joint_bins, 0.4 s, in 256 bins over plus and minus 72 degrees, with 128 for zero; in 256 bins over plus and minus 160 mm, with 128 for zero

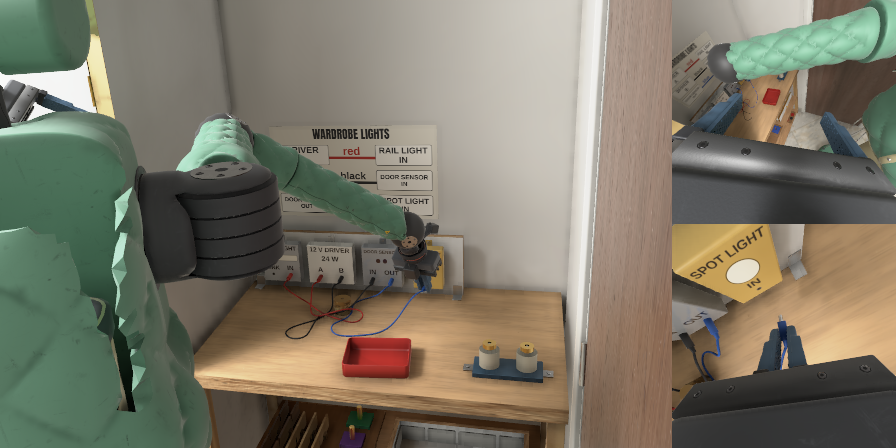R joints 89 -5 125 83 -67 -37 -58, 820 -672 83, 34 -27 -90, -63 -78 0, 10. L joints 138 57 -116 145 -45 20 -42, 445 16 643, 4 -87 -49, -94 13 -32, 110. Torso joints 922. Base. Camera -747 -283 893, 93 -10 -36, -14 -99 -7

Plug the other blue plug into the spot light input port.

124 133 126 118 129 119 110 0 128 128 129 128 129 129 128 255 124 128 128 128
